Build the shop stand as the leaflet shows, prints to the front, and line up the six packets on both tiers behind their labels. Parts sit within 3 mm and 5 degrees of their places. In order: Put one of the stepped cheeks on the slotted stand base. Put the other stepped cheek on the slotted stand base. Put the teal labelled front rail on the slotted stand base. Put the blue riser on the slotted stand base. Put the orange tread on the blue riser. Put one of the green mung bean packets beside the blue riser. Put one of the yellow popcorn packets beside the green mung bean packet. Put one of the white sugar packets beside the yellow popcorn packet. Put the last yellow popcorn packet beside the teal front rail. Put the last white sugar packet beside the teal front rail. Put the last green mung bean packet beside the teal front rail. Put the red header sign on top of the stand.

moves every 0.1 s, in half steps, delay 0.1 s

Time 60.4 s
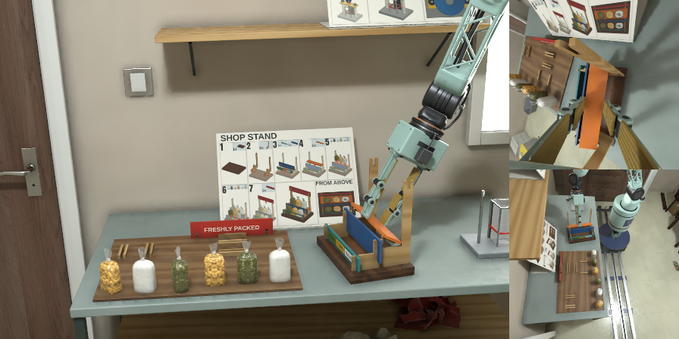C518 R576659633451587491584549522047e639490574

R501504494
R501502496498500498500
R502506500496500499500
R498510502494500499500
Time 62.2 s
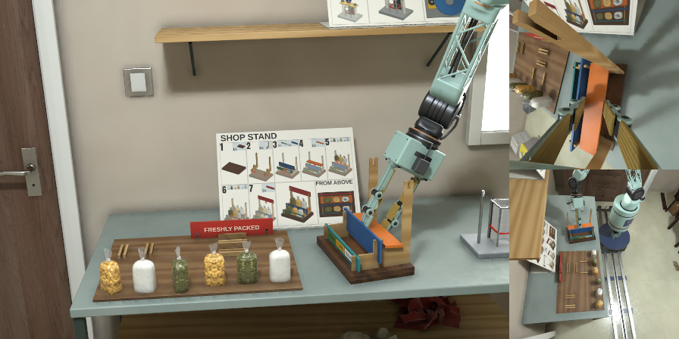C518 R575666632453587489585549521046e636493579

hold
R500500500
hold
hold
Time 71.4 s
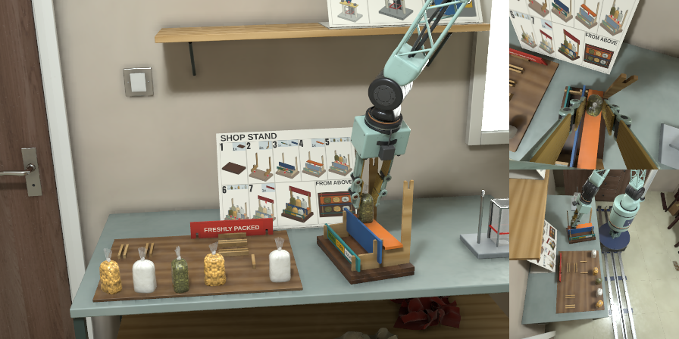C518 R570651643492593535597500524044e624484552

hold
hold
hold
R502476491
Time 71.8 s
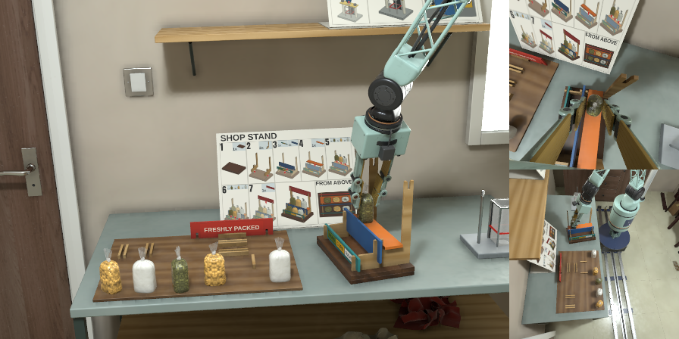C518 R570651643492593535597500524044e624484552

R504450481
R507432464500496500500
R501434455500490502500
R476446442498478502500
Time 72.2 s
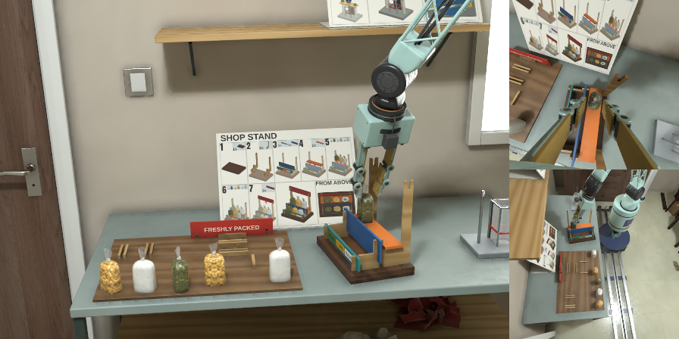C518 R570641638491593535597500525044e629480544

R445458434498466502503
R416480440498460502503
R403492447498458502504
R397504456500458502500
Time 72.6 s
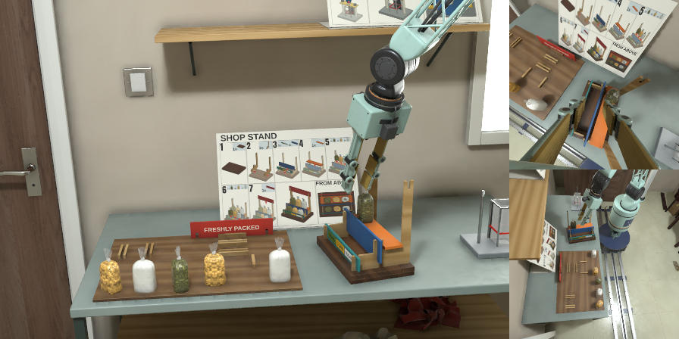C518 R559634625482593532588501547047e634477534

R393510459500458500504
R391510457500458502500
R388512460500456502500
R389512460502456502500
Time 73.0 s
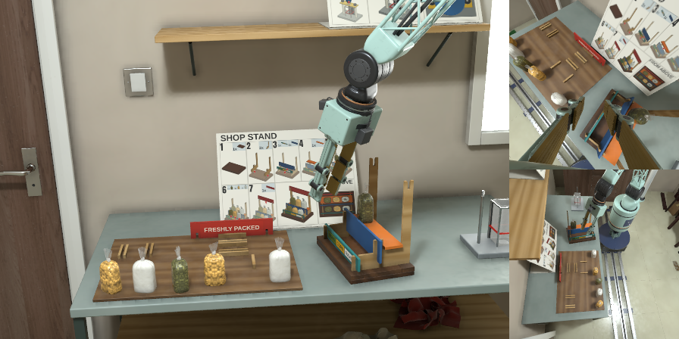C518 R537635617475593527571499570051e626478535

R389512460502456502504
R389512460502458500500
R389512460500458500500
R386514461500458502500
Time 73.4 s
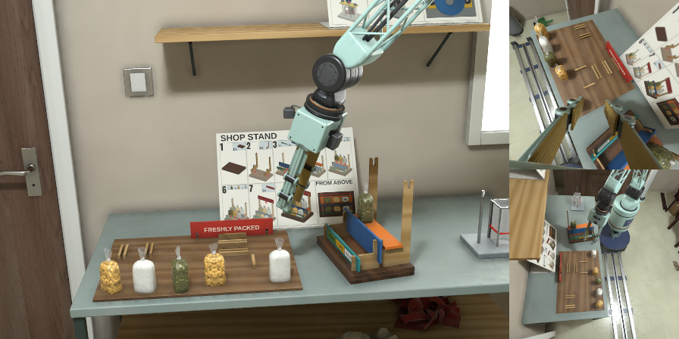C518 R515637610470593522548495588055e615482537

R390516462498458502500
R389518460496456503500
R390522462495456503500
R395532465493460504500
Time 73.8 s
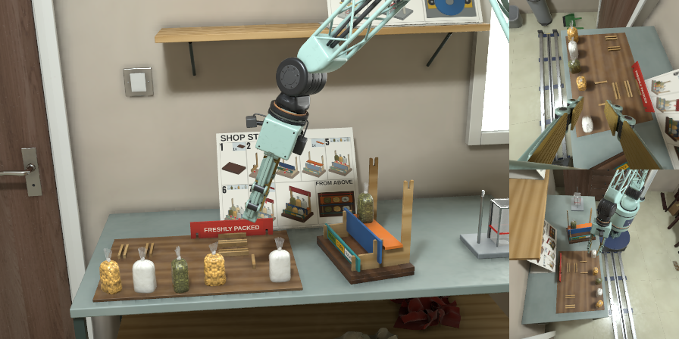C518 R493640602467594512520495598055e601488541

R404540469493464504500
R430544478493474506500
R458540486495486505500
R485526495
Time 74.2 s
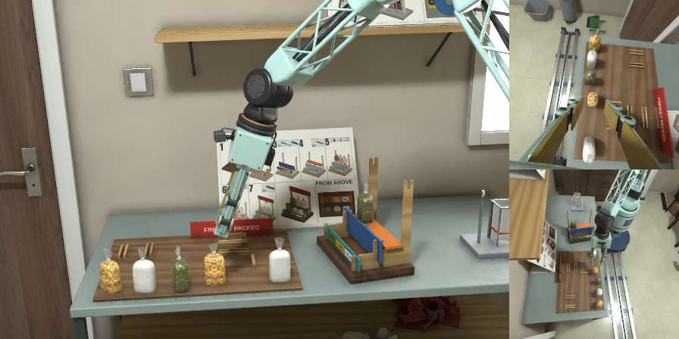C518 R476648596466594500499499600055e587497546

hold
hold
hold
R496524501
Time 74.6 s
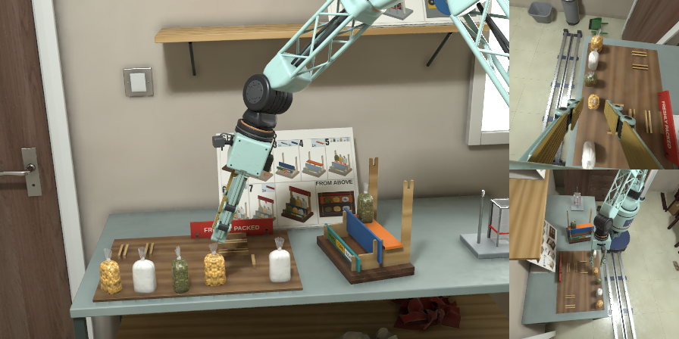C518 R475650596465594499498500600055e585499548

R492546502500498500500
R488568500
R490568500
R490560500
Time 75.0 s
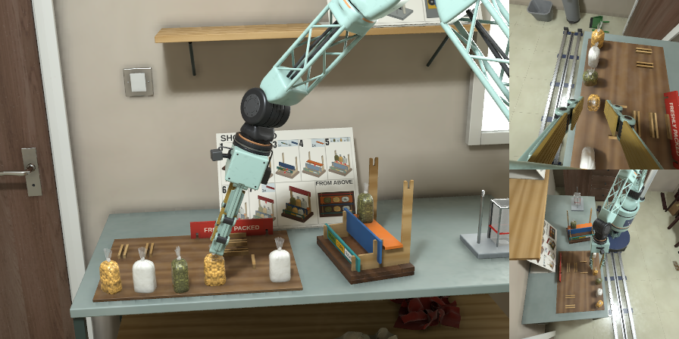C518 R473660596465594499497500600055e580502550

R492550500
R494534499
R496524501
R498512500
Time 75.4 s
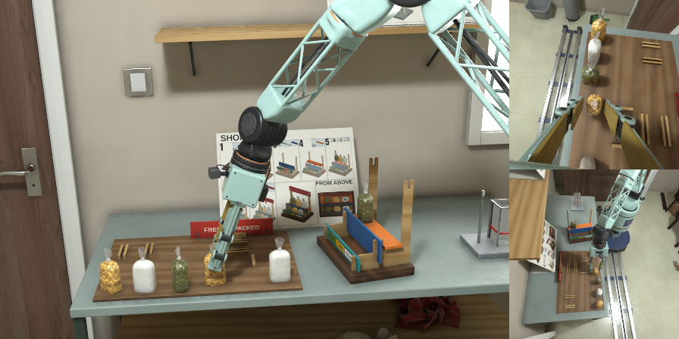C518 R472669596465594499497500600055e575508553

hold
hold
R500498500500500500477
hold
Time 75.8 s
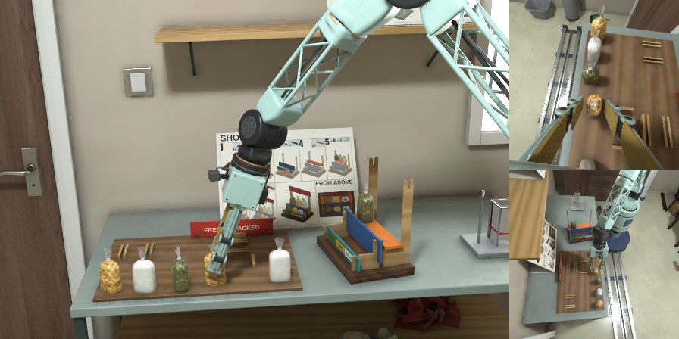C518 R472670596465593499497500600055e574508554

hold
hold
hold
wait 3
R509472506500504500500
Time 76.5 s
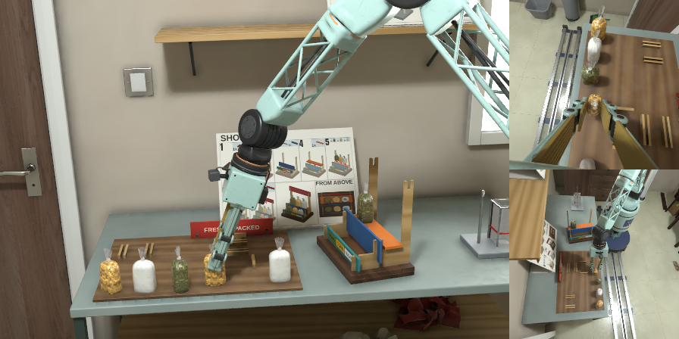C518 R471670596465594499497500600032e574508554

R523442514502510500500
R550424526502522502500
R573432536504534499500
R591444542502540500500
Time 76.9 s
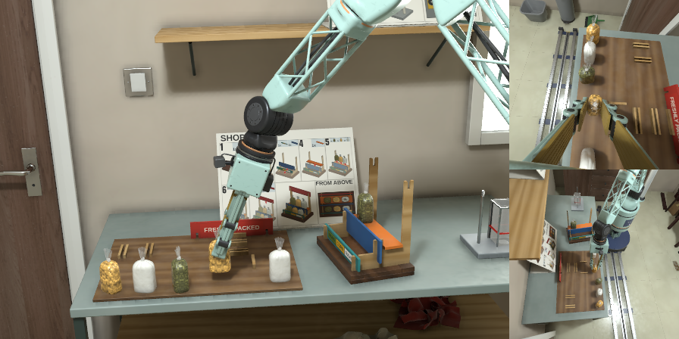C518 R476661599464593503505499600032e581502551

R593450542502540500500
R599462545502542498500
R600464540500542498500
R605468535500542498500
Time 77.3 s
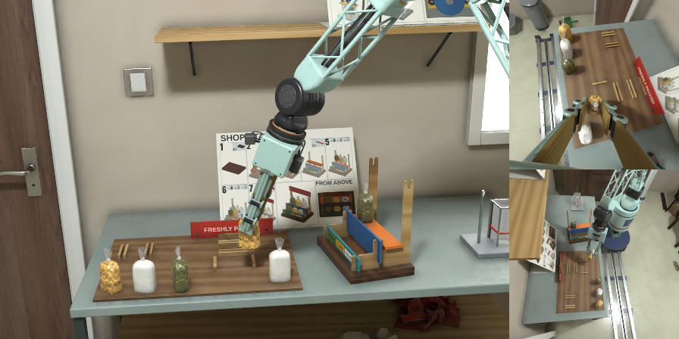C518 R495650607465593514533499595032e596492546

R609474532497540496500
R612478528497542496500
R614480527497542496500
R615480523497542496500
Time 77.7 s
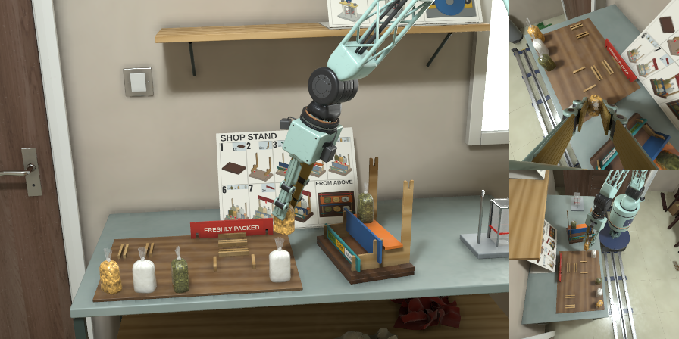C518 R517644614469593521558501581032e611485542

R616482525497542496500
R616482525497542496500
R616484527499542494500
R614486527499542494500
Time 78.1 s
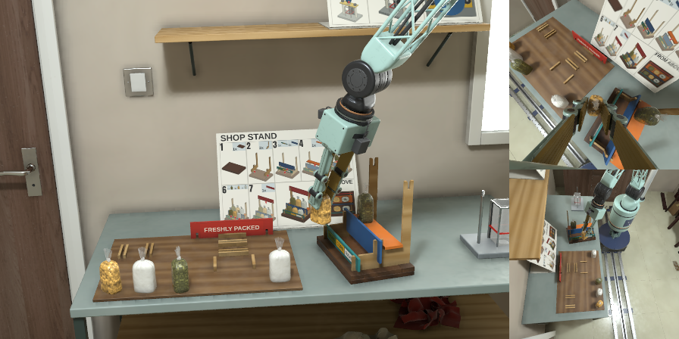C518 R541640619475593527579504561032e624480538

R614492527499542494500
R609500532501540494500
R599512533503538493500
R567526527503526493500
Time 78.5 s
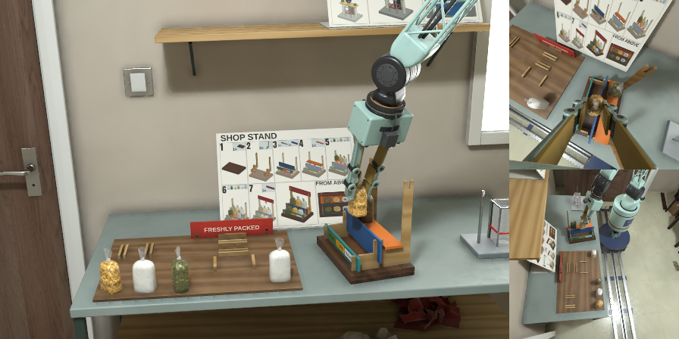C518 R564638624484593532593504536032e633477534

R538534515503514493500
R512526508
R504510501501504496500
hold
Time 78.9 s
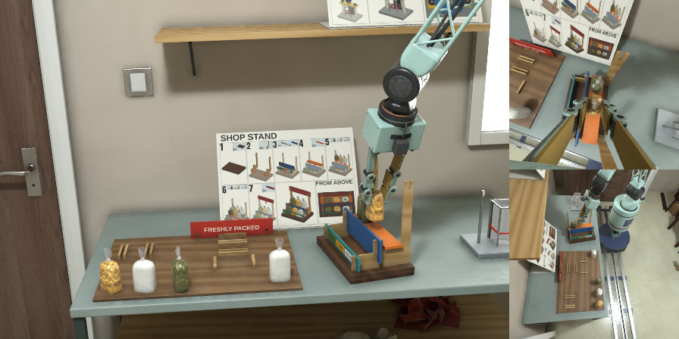C518 R573644628490593534597502525032e633478538

hold
R500520500502500498500
R498538498
R498540498
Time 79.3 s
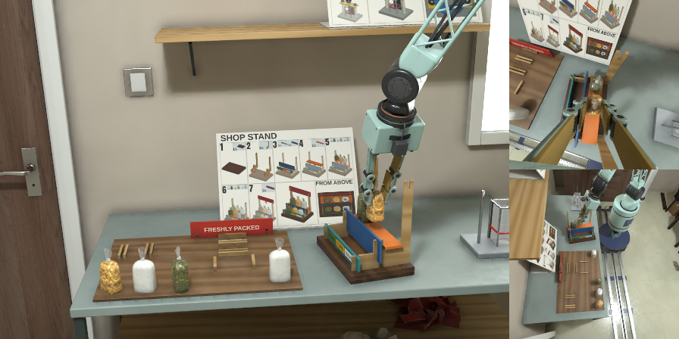C518 R574645628491593535597500524032e631478538

R500526498500498500512
R500512500
hold
hold
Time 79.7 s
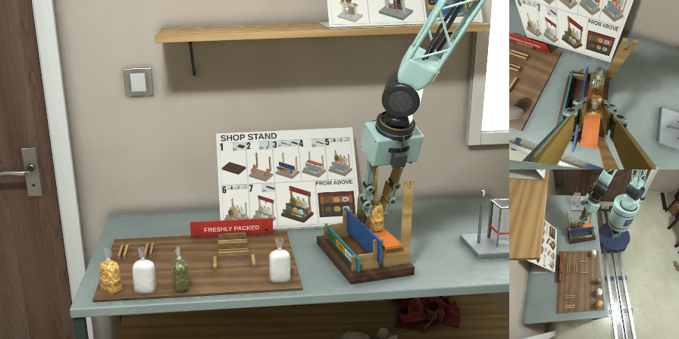C518 R573652628492593535597500524034e628480542

hold
hold
hold
hold
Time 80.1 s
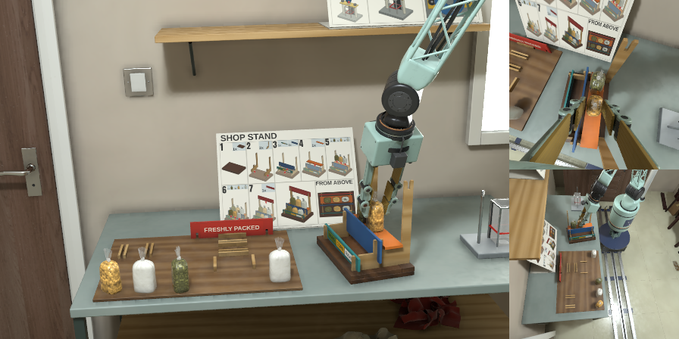C518 R573651628492593535597500524044e628480542

R502476491
R506452480
R508430468498502502500
R500430463497502505500
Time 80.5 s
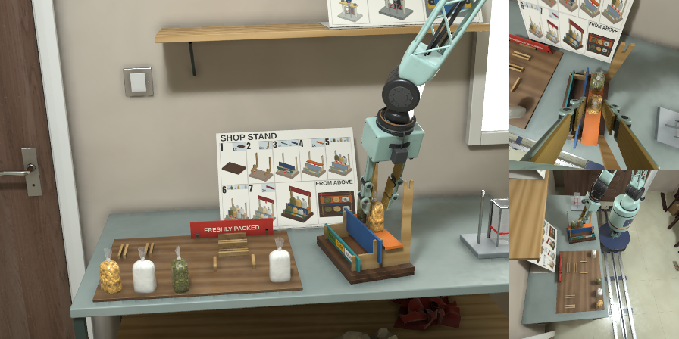C518 R574647626491593535597500524044e631478538

R472438453495502507500
R435452444492502512508
R405478446490502512500
R396496450490502510515
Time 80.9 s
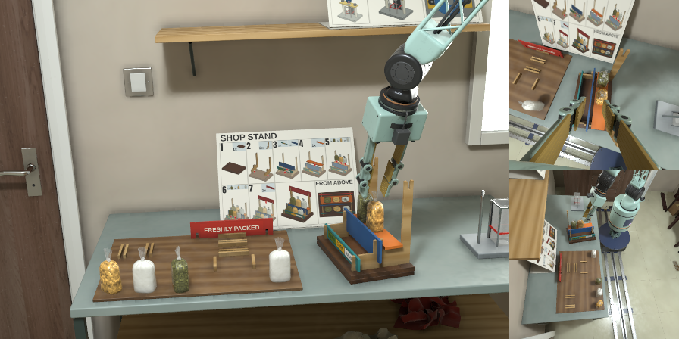C518 R568634617487593533597506523044e639474526

R389512456489504508500
R387518456489504506506
R387522458491504504500
R387526458490504500500
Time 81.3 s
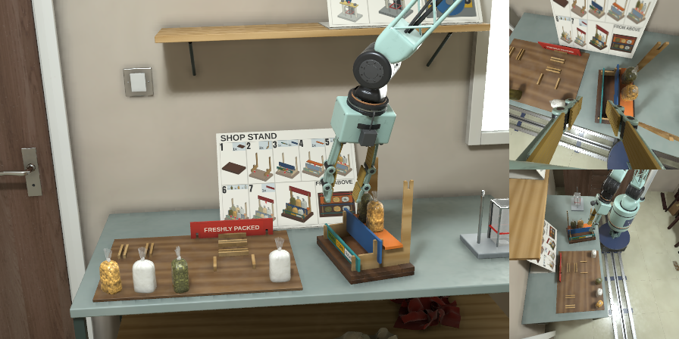C518 R547634607484594529598511519065e629476528

R388528460491504496500
R390532462491504494500
R397542464492504489500
R408550470493504487500
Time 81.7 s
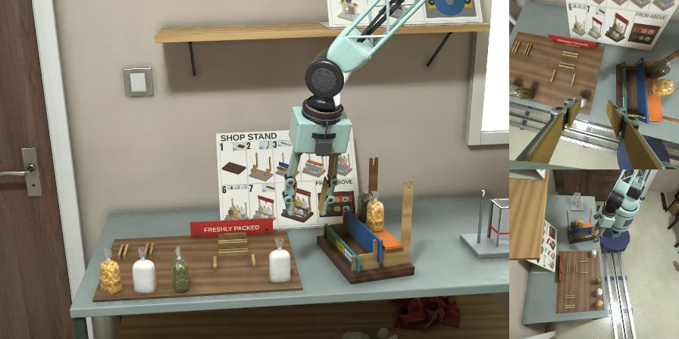C518 R524639600489596524599507514065e611482532

R435552481496504491500
R468544492497502496500
R492526500
hold
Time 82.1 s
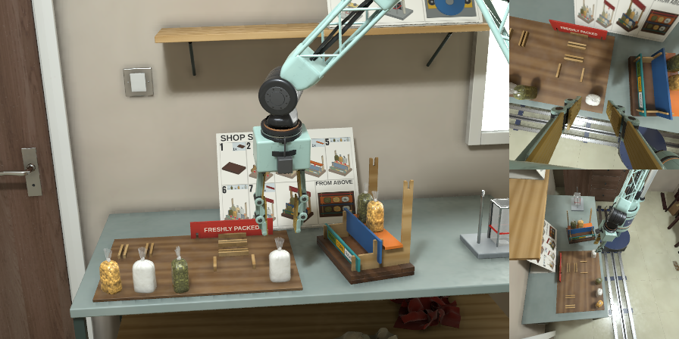C518 R510649595499598521599499511065e593491536

R500502500
hold
R500502500500500500500
hold
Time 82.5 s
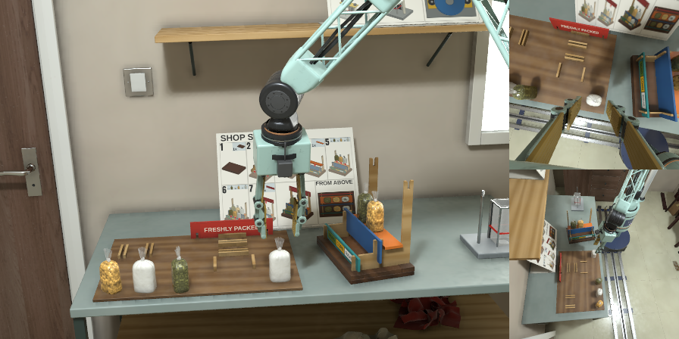C518 R510650595497598521599500511065e592491537

R500512500
R500532502
R499554506
R500566508
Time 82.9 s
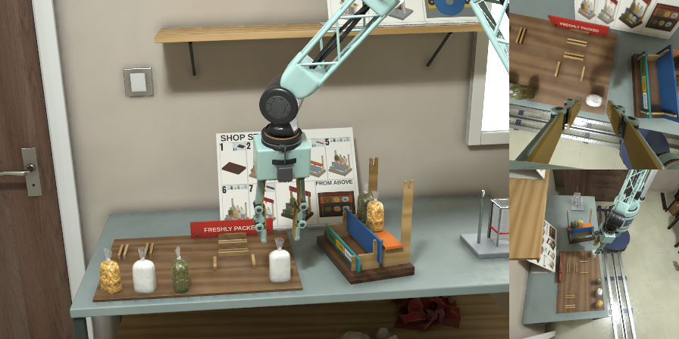C518 R510654596498598521599500511065e591492537

R499564506
R499554504
R501540504
R501528504
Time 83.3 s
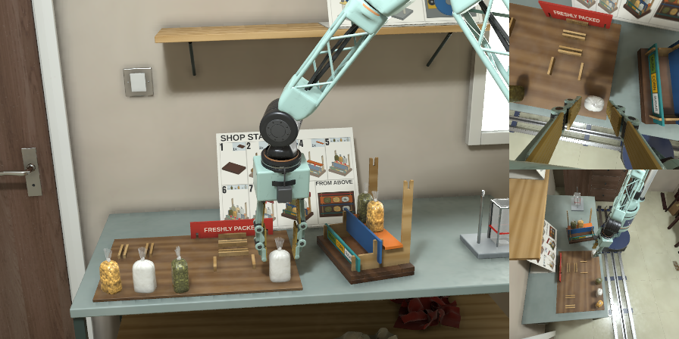C518 R510667597498598521599500511065e584497542

R500516502
R498506500
hold
hold
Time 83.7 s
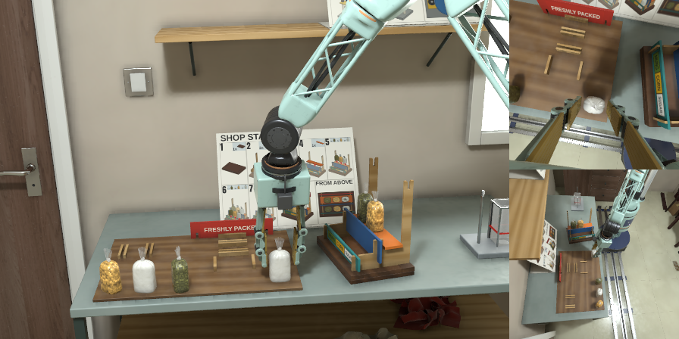C518 R510670597498598521599500511066e582499543

R500500500500500500477
hold
hold
hold
hold
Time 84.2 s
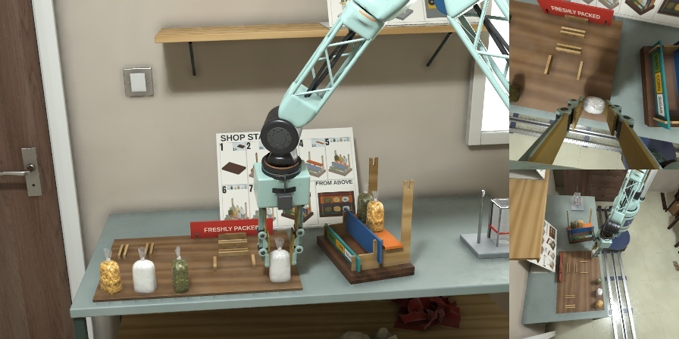C518 R510670597498598521599500511045e582499543

R500500500500500500497
hold
hold
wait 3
R509472502498504502500
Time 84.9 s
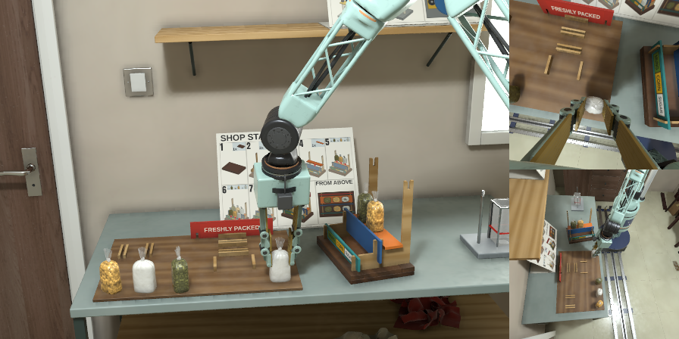C518 R510670597498598521599500511041e582499543

R519446504499512504500
R539432508498522509500
R553446509496532511500
R564456513496538511500
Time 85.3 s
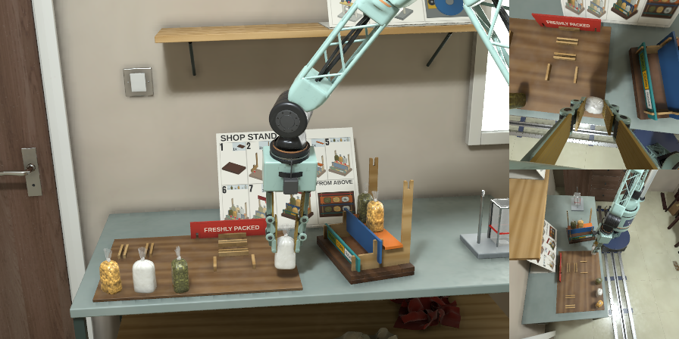C518 R515660598495598520600505500041e589494541

R564462513496538509500
R562470514495538505500
R562472514495538505500
R562472514496540503500
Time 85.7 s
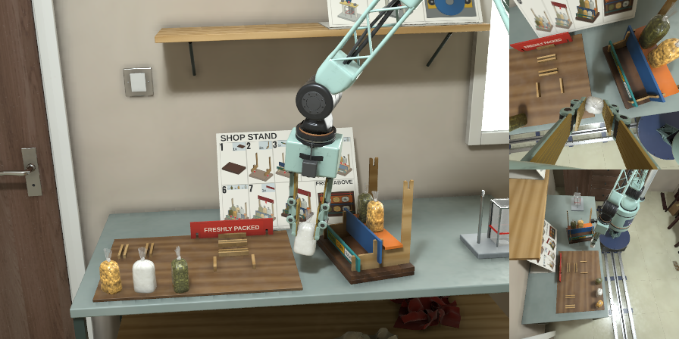C518 R528652601493598519596512473041e603487539

R562472514496540503500
R564476513494540501500
R564476513494538499500
R562476516495538497500
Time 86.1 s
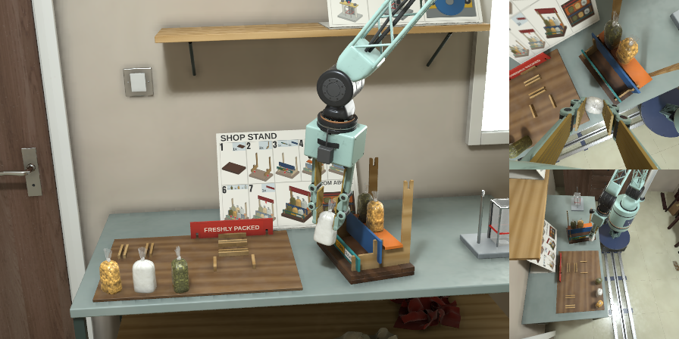C518 R541647604495598517584514447041e613483538

R562478514495540495500
R562478516494540493500
R562480516496538493500
R561480516496538491500
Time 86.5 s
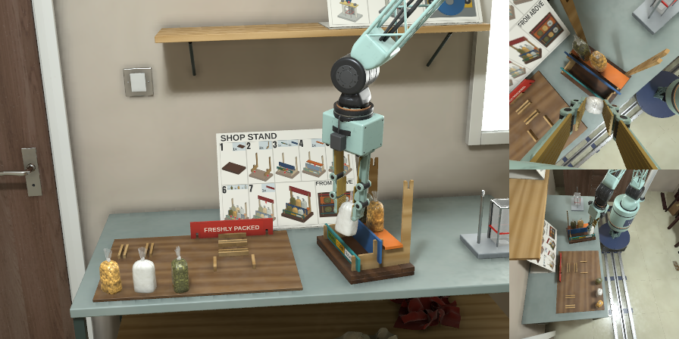C518 R554642607501599513566510425041e620481537

R560482514496538489500
R559486518497538486500
R559490518497538484500
R556498523499536484500
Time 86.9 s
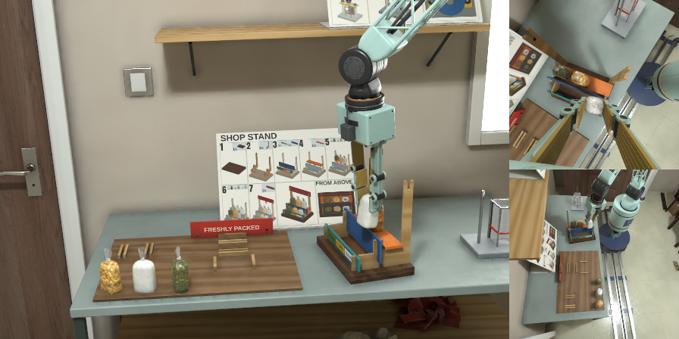C518 R567639610509599509544504410041e624480538

R548510525499532484500
R533522520500522488500
R517532513500512492500
R507524505501506494500
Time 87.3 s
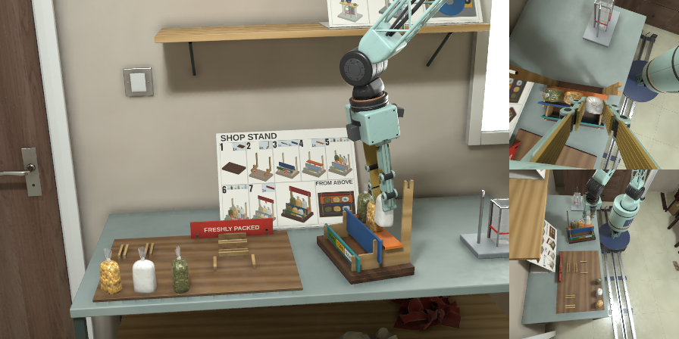C518 R575642614518598505525500403041e622482544

hold
hold
hold
R498520500
